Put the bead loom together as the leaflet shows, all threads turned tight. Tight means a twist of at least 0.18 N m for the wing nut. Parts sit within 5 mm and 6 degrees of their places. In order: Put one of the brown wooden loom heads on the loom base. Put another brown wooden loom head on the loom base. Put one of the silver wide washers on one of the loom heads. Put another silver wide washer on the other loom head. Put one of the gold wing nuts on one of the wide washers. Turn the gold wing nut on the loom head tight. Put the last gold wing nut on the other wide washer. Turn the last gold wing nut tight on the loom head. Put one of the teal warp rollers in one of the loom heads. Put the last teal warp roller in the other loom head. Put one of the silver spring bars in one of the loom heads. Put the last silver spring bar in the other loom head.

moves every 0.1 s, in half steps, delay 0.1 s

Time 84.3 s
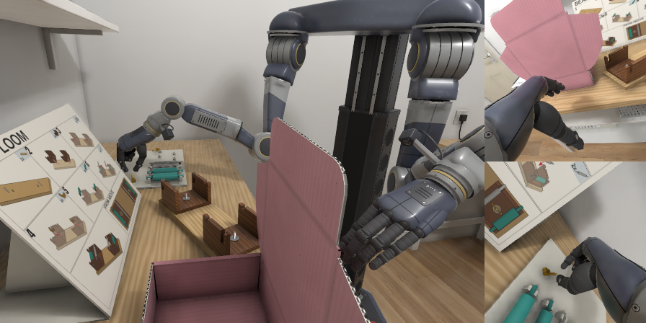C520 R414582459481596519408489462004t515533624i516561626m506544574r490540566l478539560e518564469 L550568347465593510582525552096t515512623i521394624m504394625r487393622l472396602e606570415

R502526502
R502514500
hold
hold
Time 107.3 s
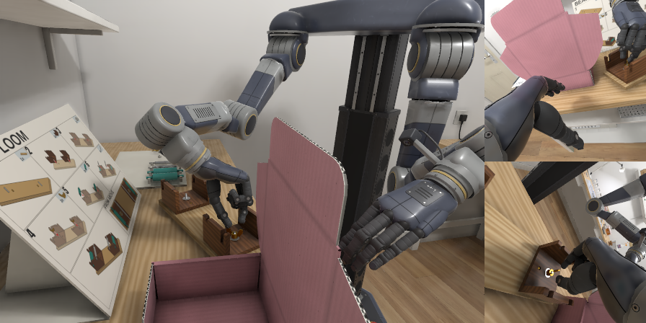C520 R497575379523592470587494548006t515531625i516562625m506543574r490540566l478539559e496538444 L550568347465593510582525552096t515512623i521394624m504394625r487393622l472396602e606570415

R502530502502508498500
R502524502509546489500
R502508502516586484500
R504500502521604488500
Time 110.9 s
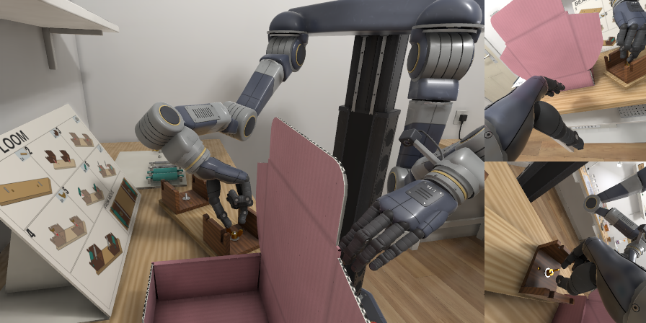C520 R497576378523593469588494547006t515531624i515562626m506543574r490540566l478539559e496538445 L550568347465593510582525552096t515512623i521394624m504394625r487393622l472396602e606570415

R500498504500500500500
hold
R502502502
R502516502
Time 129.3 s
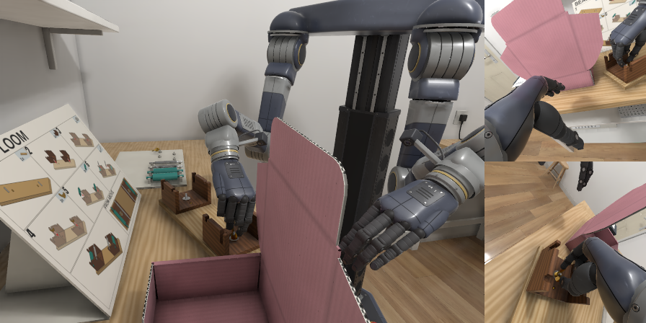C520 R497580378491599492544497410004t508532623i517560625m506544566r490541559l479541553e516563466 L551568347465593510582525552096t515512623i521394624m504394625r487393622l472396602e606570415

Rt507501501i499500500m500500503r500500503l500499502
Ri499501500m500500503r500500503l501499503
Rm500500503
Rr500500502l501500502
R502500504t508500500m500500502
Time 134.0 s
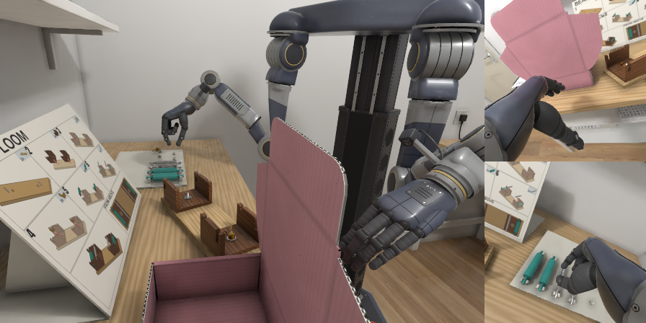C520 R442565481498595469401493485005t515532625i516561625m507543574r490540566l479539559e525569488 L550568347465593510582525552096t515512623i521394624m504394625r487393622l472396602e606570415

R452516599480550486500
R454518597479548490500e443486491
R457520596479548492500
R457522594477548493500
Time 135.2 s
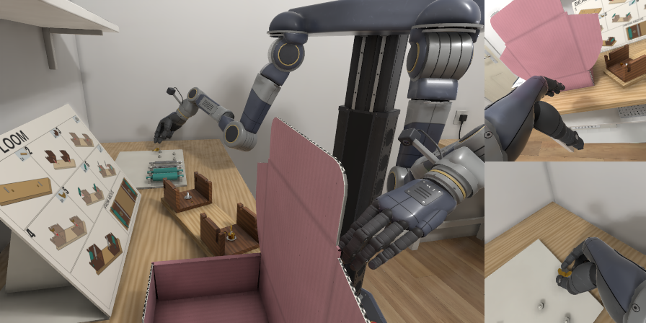C520 R415581535464575444432520571005t515532625i516561625m507543574r490540566l479539559e499562488 L550567347465593510582525552096t515512623i521394624m504394625r487393622l472396602e606570415

R502498498500500500500
hold
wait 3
R502498498
hold
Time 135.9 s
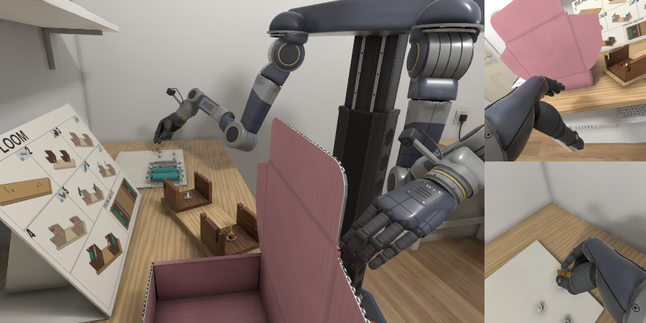C520 R415581535464575445433520571005t515532625i516561625m507543574r490540566l479539559e499562488 L550567347465593510582525552096t515512623i521394624m504394625r487393622l472396602e606570415

hold
hold
R500502500
R500508500
R500516498
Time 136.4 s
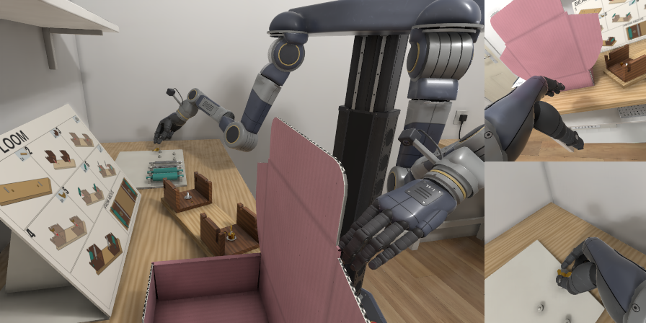C520 R415582534464575445433520571005t515532625i516561625m507543574r490540566l479539559e500562488 L550567347465593510582525552096t515512623i521394624m504394625r487393622l472396602e606570415

R500522498
R498522500500498500500
R498516502
R498512502
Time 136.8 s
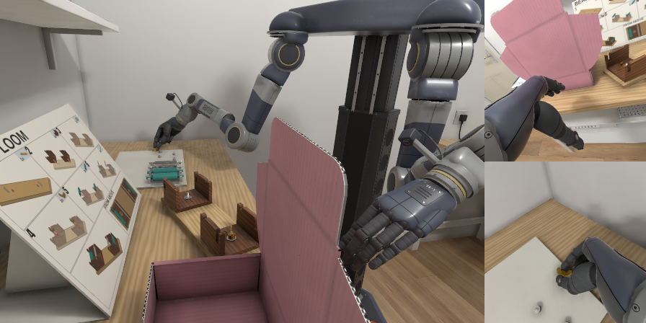C520 R414586534464575444432520571005t515532625i516561625m507543574r490540566l479539559e501562488 L550568347465593510582525552096t515512623i521394624m504394625r487393622l472396602e606570415

R500508502
R500506502
hold
R502500502
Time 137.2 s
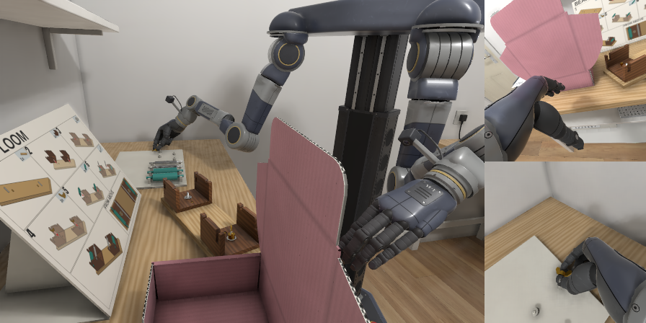C520 R413588535464575444432520571005t515532625i516561625m507543574r490540566l479539559e501562488 L550567347465593510582525552096t515512623i521394624m504394625r487393622l472396602e606570415

hold
hold
hold
Rt500505500i500497501
hold
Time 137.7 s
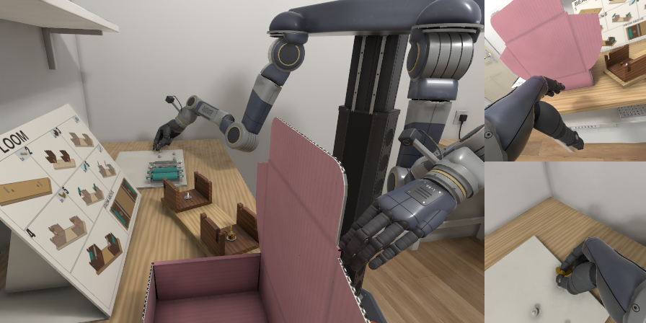C520 R413588535464575444432520571005t515532625i516561625m507543574r490540566l479539559e501562488 L550568347465593510582525552096t515512623i521394624m504394625r487393622l472396602e606570415

Rt500506500i500496500
Rt500505500i501493500
Rt500503499i501496499
Rt500507497i501493497m500500499r500500498l500500499
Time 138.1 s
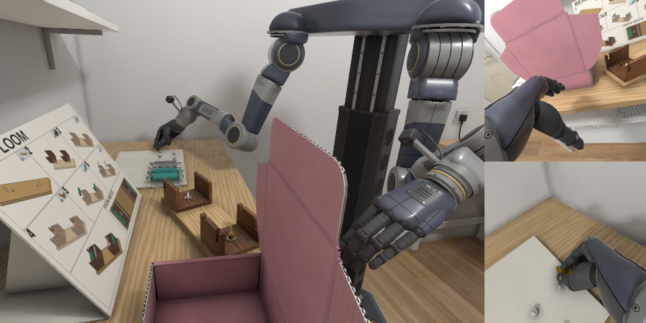C520 R414588535464575445432520571000t515536625i516557627m507543574r490540566l479539559e501562488 L550568347465593510582525552096t515512623i521394624m504394625r487393622l472396602e606570415

Rt500509497i501492496m500500497r500500497l501500497
Rt501506498i501497498r500500497
Rm500500497r500500497l501500498
Ri500496499m500500497r500501498l500501498
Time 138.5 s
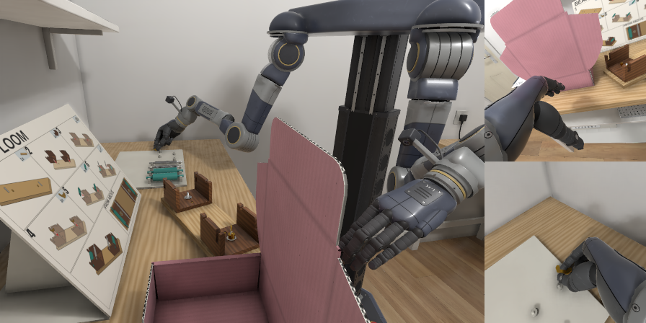C520 R413588535464575445432520571000t515537624i516557626m507544571r490540563l479540557e501562488 L550568347465593510582525552096t515512623i521394624m504394625r487393622l472396602e606570415

Rt501504499r500501498
hold
hold
R502490498
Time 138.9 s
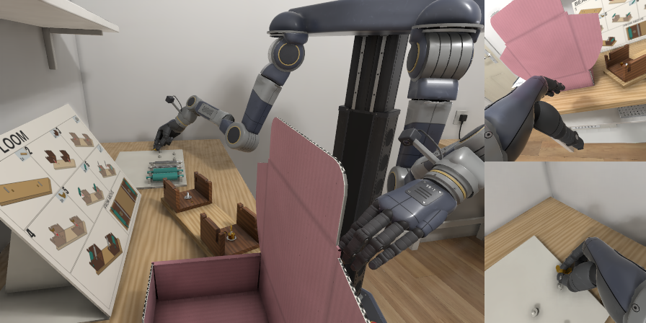C520 R413588535464575445432520571000t515537624i516557626m507544569r490541561l479541555e501562488 L550567347465593510582525552096t515512623i521394624m504394625r487393622l472396602e606570415

R504478496502496500500
R510464485508482499500
R515456474513468495500
R523458458521454492500
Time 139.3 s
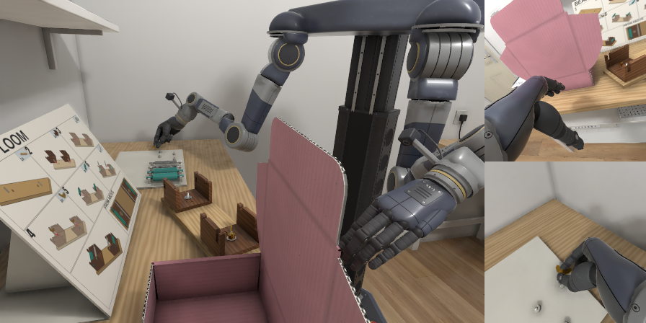C520 R414584533468577445428518567000t515537624i516557626m507544569r490541561l479541555e500562489 L550567347465593510582525552096t515512623i521394624m504394625r487393622l472396602e606570415

R529462445529444493500
R534468435532440498500t501506498i501494498m500500498r500501499l500500499
R536472432534440500500t501507498i501493498r500501498
R539474428536440504500t501508497i502492497m500500497l500500498
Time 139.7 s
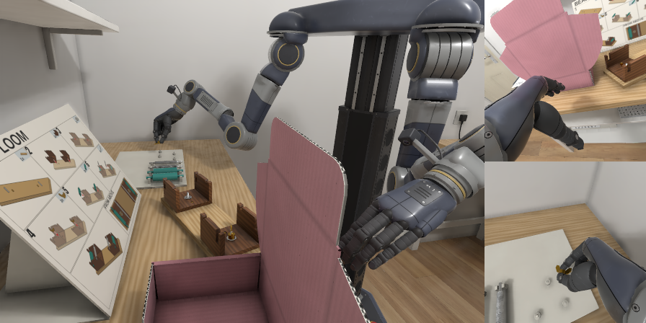C520 R421576522492588454408511537000t515537624i516557626m507544568r490541561l479541555e500562490 L550567347465593510582525552096t515512623i521394624m504394625r487393622l472396602e606570415

R541476426533440510500t501509497r499501498l500501498
R543480426533440514500i501492497m500501497r499501498
R545482427530440518500r500501498l500501498
R547484425528440519500t501508498m500501498r500501498
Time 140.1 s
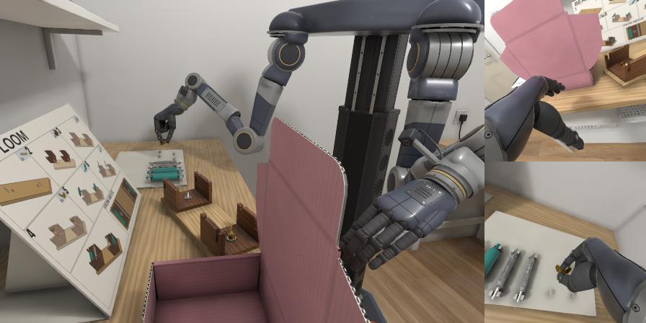C520 R430572507501598479400499494000t515537624i517556626m507544565r490542558l478541552e508566488 L550568347465593510582525552096t515512623i521394624m504394625r487393622l472396602e606570415

R549484423526438523500
R552486419521436527500
R554488420519434528500
R556488420515434530500
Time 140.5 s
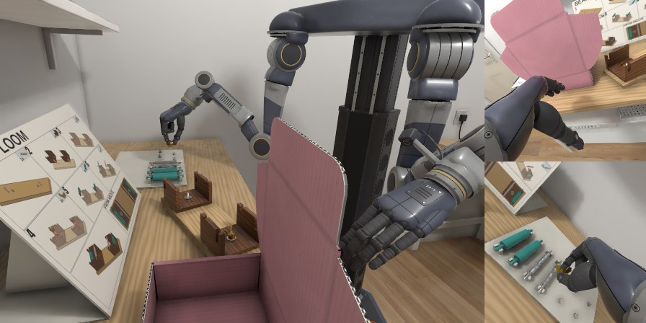C520 R442568488486599498419487442000t515538624i516556625m507545563r490543556l478542551e525569490 L550568347465593510582525552096t515512623i521394624m504394625r487393622l472396602e606570415

R556490420511432529500
R556492418507432527500
R556492418503432525500
R556492420499430524500
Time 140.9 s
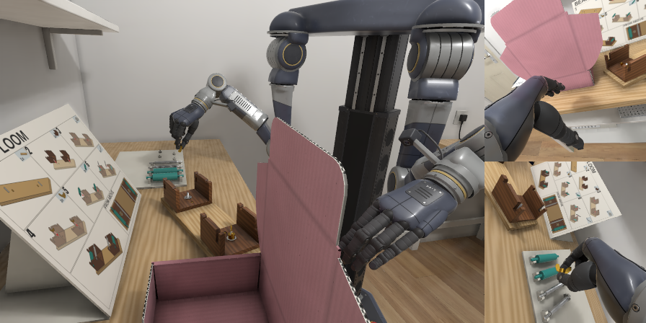C520 R452566472468595496456481412000t515538624i516556625m507545563r490543556l478542551e535570492 L550568347465593510582525552096t515512623i521394624m504394625r487393622l472396602e606570415

R554492420497430522500
R552494419496430518500
R552496417494430515500
R552496419494430513500
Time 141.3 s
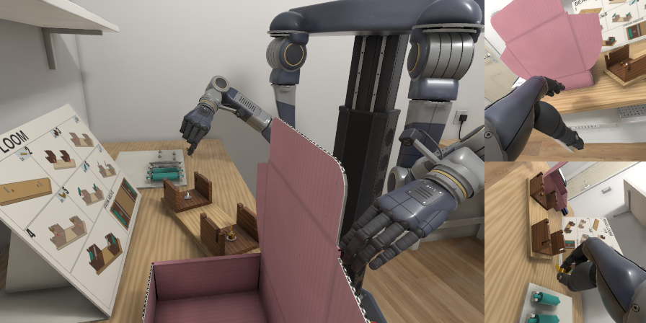C520 R463565453460588475511478403000t515538624i516556625m507545563r490543556l478542551e537570493 L550568347465593510582525552096t515512623i521394624m504394625r487393622l472396602e606570415

R549496421497432512500
R547496421497432508500
R548496419497432508500
R548498419499434508500
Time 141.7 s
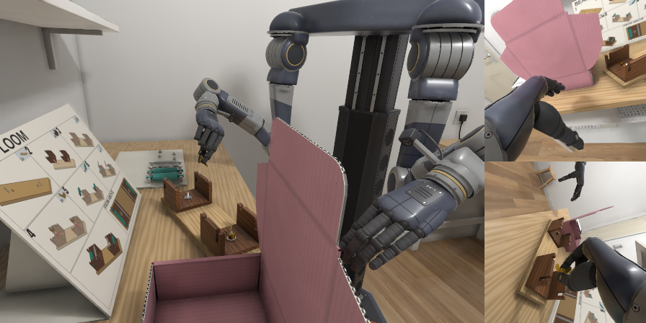C520 R475564434471584454560479423000t515538624i516556625m507545563r490543556l478542551e529570491 L550568347465593510582525552096t515512623i521394624m504394625r487393622l472396602e606570415

R548498417499432508500t500507498i501493498
R550498415499430508500
R550500413499430508500t501508497i502492497
R548500413499432508500i501492497e427466451
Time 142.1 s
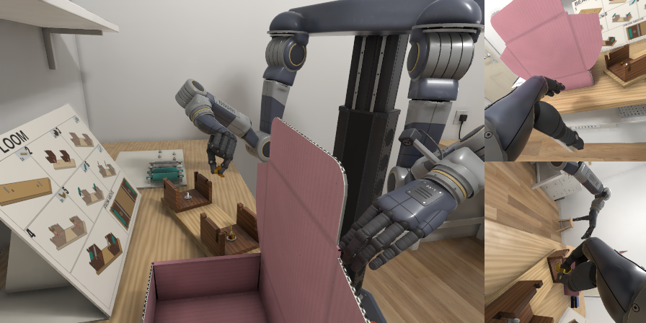C520 R487564415493583444592483464000t515538624i516556626m507545563r490543556l478542551e516567482 L550568347465593510582525552096t515512623i521394624m504394625r487393622l472396602e606570415

R548502415499434508500e418458458
R546504417497434508500e415446454
R548506419495432505500e418434440
R545510423494434503500e429422431
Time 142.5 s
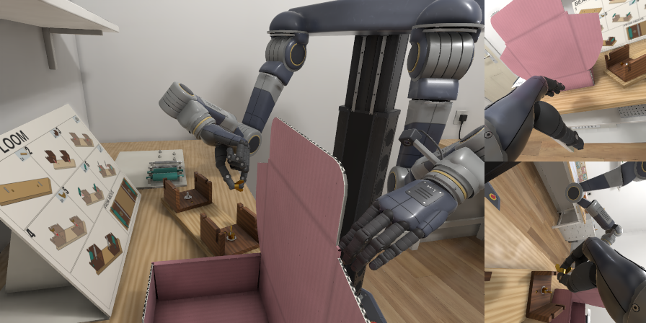C520 R500565394521583448597490522000t515538624i516556625m507545563r490543556l478542551e495554468 L550568347465593510582525552096t515512623i521394624m504394625r487393622l472396602e606570415

R539512428492442501500e451418422
R529510445492456499500
R520506466492470499500
R510502485496484500500t501506498i501494498
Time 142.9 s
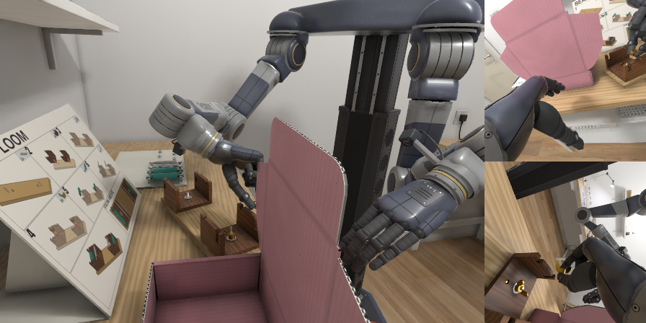C520 R507567381539581456582492557000t515538624i516556625m507545563r490543556l478542551e489542455 L550568347465593510582525552096t515512623i521394624m504394625r487393622l472396602e606570415

R502500498t501504499i501496499m500500501r500499501l501499501
Ri501497499m500499503r500499502l501499502
Rr500499503l501499503
Ri500496499m500499503
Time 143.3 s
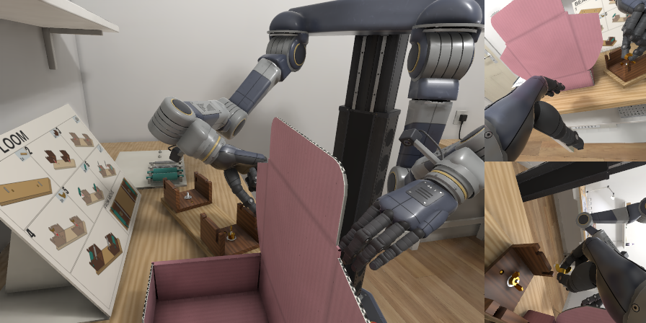C520 R509567379542580457578493563000t516537624i516557626m507545564r490542557l479541552e489539452 L550568347465593510582525552096t515512623i521394624m504394625r487393622l472396602e606570415

hold
R500500502
R500502504
hold
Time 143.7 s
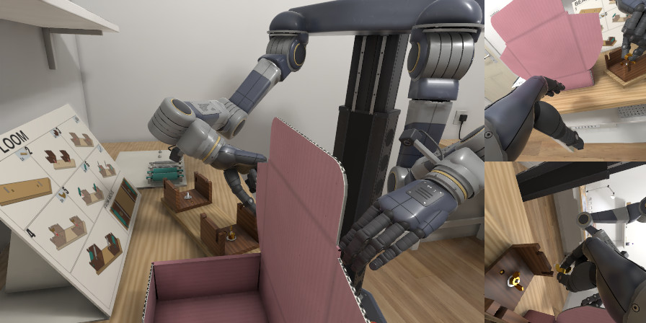C520 R508568379542580457578493562000t516537624i516557626m507544567r490542559l479541554e489539452 L550568347465593510582525552096t515512623i521394624m504394625r487393622l472396602e606570415

hold
hold
R500500502496500498500
R500500504493502495500
R497504506487504490500
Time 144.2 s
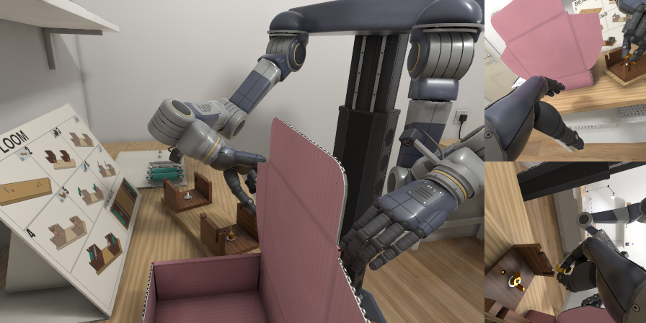C520 R508568379542579456578493562000t516537624i516557626m507544567r490542559l479541554e489539452 L550568347465593510582525552096t515512623i521394624m504394625r487393622l472396602e606570415

R497506506485504488500
R498508504487504490500
R498510502489504493500
R500512502
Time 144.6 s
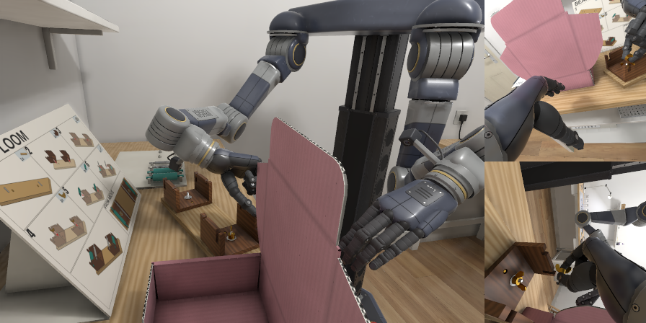C520 R508569379546572448579493561000t516537624i516557626m507544567r490542559l479541554e490543456 L550568347465593510582525552096t515512623i521394624m504394625r487393622l472396602e606570415

R500514502
R500510502t500503499m500500501r500499501l500500501
R502506502
hold
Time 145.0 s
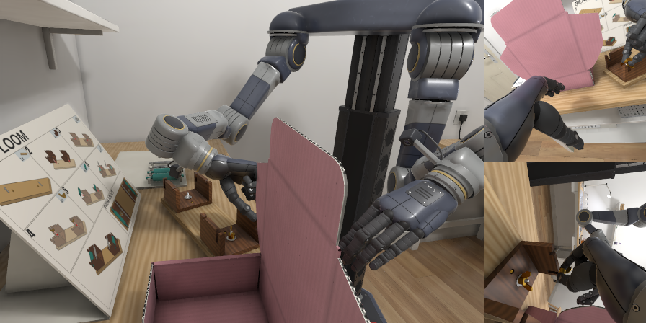C520 R508572379547569446580493560000t516537624i516557626m507544567r490542560l479541554e490545457 L550568347465593510582525552096t515512623i521394624m504394625r487393622l472396602e606570415

hold
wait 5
Rt500502499i500498499
R500498504t500501500i500499500
Rt500499500i500502500
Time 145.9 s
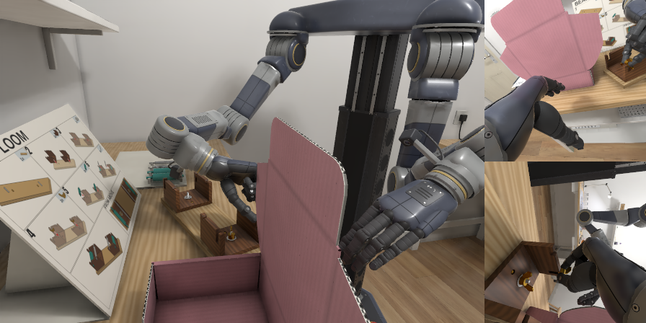C520 R508572379547570446580493560000t515537624i516557626m507544568r490541560l478541555e490545457 L550568347465593510582525552096t515512623i521394624m504394625r487393622l472396602e606570415

Rt500497500i500503500
Rt500496500i499504500
Rt500494500i499506500m500500502r500500501l500500501
Rt500496500m500499503r500500502l500500502
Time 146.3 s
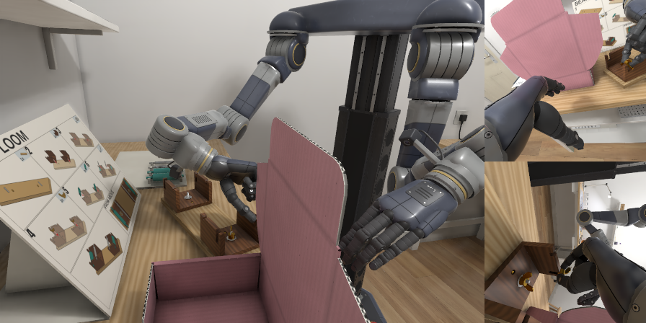C520 R508572379547570446580493560003t515534624i516559626m507544568r490541560l478541555e490545457 L550568347465593510582525552096t515512623i521394624m504394625r487393622l472396602e606570415

Rm500499503r500499504
Ri500501500m499500502l500500502
Rm499500502r500500502
Rm500500502r500500502l500500501
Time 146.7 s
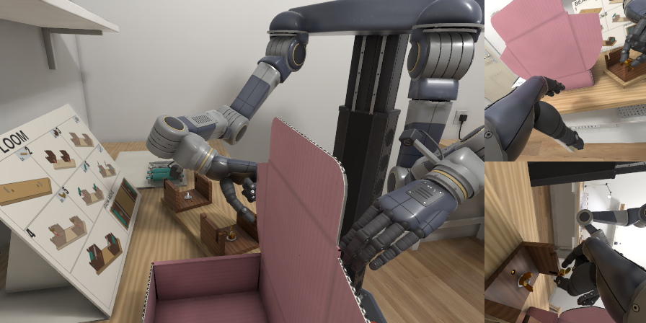C520 R508572379547570446580493560008t515530624i515564626m506543573r490540565l478540558e490545457 L550568347465593510582525552096t515512623i521394624m504394625r487393622l472396602e606570415

Rm500500502
Rl500499501
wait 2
R500494504l501500501
R497490508
R488480517l501500501
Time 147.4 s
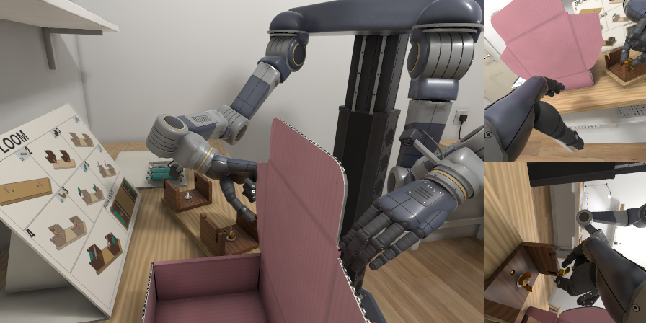C520 R507572379547570446580493560008t515530624i515564626m506543574r490540566l478540559e490545458 L550568347465593510582525552096t515512623i521394624m504394625r487393622l472396602e606570415

R483468522e480492516
R485456522e470484517
R488450517e471480511
R495456509e475480505
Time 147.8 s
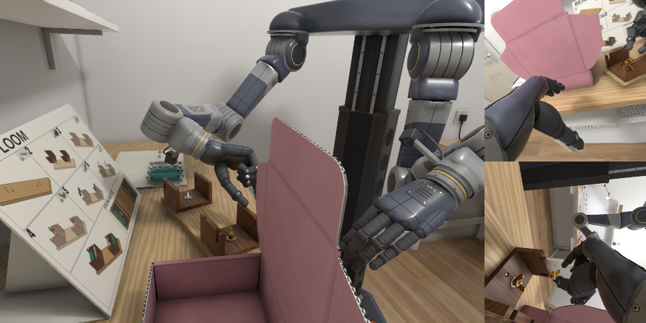C520 R504563384547570446580493560008t515530624i515564626m506543574r490540566l479540560e485543461 L550568347465593510582525552096t515512623i521394624m504394625r487393622l472396602e606570415

R500468504e477480503
R502482502e484484502
Re490488501
R502498502
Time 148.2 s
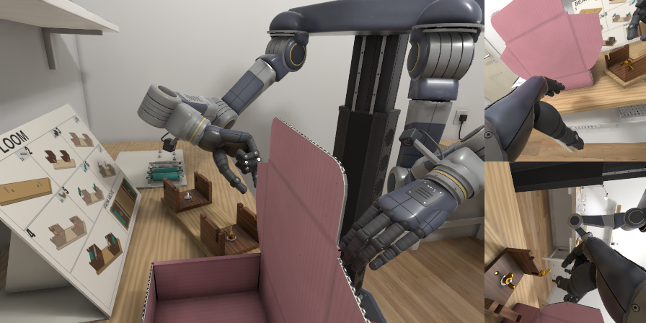C520 R504558384547570446580493560008t515530624i515564626m506543574r490540566l479540560e481539462 L550567347465593510582525552096t515512623i521394624m504394625r487393622l472396602e606570415

hold
hold
B496502500
B486508498
B473516497
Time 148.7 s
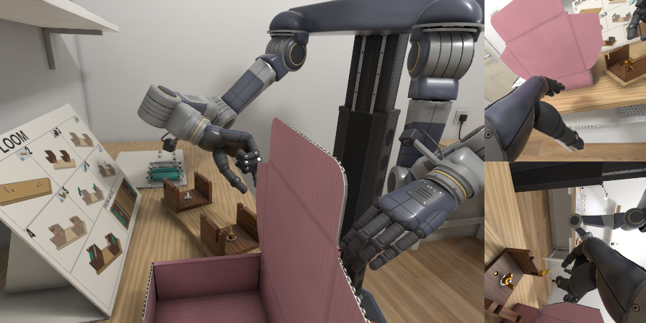C520 R504558384547569446580493560008t515530624i515564626m506543574r490540566l479540560e482539463 L550568347466593510582525552096t515512623i521394624m504394625r487393622l472396602e606569415

B466520496
B467519496
B477513497
hold
